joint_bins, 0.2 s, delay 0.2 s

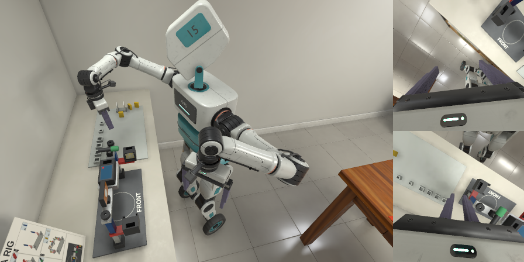R joints 119 30 -105 82 -61 98 49, 477 -163 309, -10 0 -99, -2 100 0, 26. L joints 167 79 -134 111 -66 115 -119, 316 416 348, 0 0 -100, 48 -88 0, 128. Torso joints 399. Base. Camera 572 711 989, -43 -61 -67, -84 55 4

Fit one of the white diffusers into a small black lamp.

129 163 123 154 114 128 92 51 128 128 128 128 128 128 128 255 128 128 128 128
